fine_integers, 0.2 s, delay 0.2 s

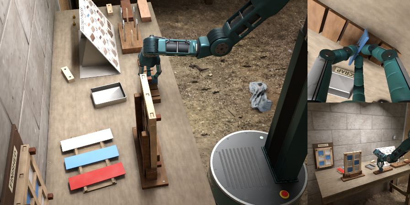R 580 -92 871, 0 -9 -100, -8 99 -9, 11, tips 0 -13 153, 12 7 153, -13 8 153. Base. Camera 662 1165 1926, -6 -72 -70, -100 9 -2
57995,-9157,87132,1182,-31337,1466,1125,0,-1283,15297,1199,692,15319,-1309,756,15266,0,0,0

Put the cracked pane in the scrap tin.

57909,-9174,86104,1179,-31347,1461,513,0,-1252,15218,1038,657,15229,-541,330,15251,5,0,-4
